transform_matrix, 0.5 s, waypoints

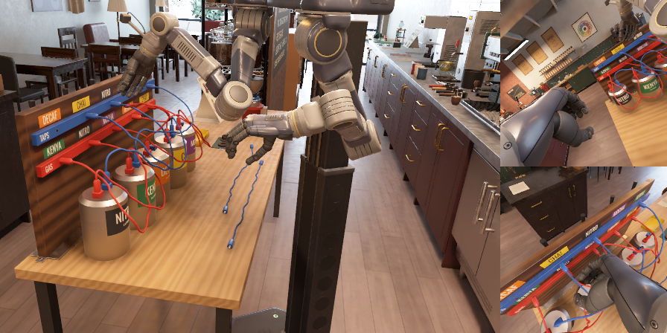R 494 -227 451, 54 30 -79, 2 -94 -35, 26, tips 15 26 124, 21 67 125, 4 67 125, -12 68 122, -28 70 109. L 289 271 398, 37 -30 -88, -78 41 -47, 26, tips 15 -26 124, 21 -67 125, 4 -67 125, -12 -68 122, -28 -69 109. Base. Camera 622 1108 734, -36 -85 -37, -93 37 4
right matrix: 0.841 0.020 0.541 0.494 -0.171 -0.938 0.301 -0.227 0.514 -0.346 -0.785 0.451; gripper: 0.026; thumb: 0.015 0.026 0.124; index: 0.021 0.067 0.125; middle: 0.004 0.067 0.125; ring: -0.012 0.068 0.122; little: -0.028 0.070 0.109
left matrix: -0.505 -0.779 0.372 0.289 -0.859 0.412 -0.305 0.271 0.084 -0.473 -0.877 0.398; gripper: 0.026; thumb: 0.015 -0.026 0.124; index: 0.021 -0.067 0.125; middle: 0.004 -0.067 0.125; ring: -0.012 -0.068 0.122; little: -0.028 -0.069 0.109
base: 0.000 0.000 0.000

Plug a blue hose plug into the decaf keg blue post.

right matrix: 0.691 0.510 0.512 0.459 0.331 -0.853 0.403 -0.240 0.642 -0.109 -0.759 0.444; gripper: 0.027; thumb: 0.015 0.025 0.125; index: 0.021 0.068 0.125; middle: 0.003 0.068 0.125; little: -0.027 0.069 0.109
left matrix: -0.505 -0.779 0.372 0.290 -0.859 0.412 -0.303 0.270 0.083 -0.473 -0.877 0.398; gripper: 0.027; index: 0.021 -0.068 0.125; middle: 0.004 -0.068 0.125; ring: -0.012 -0.069 0.121; little: -0.028 -0.070 0.109
base: 0.000 -0.001 0.000
